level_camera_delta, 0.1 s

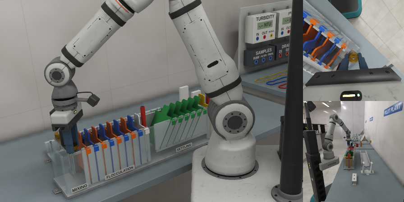R -259 460 910, 0 100 0, -18 0 -98, 27. Base. Camera 1422, -2 35 94, 100 7 0

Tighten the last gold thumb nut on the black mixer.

R500499500501561501492 B500500500
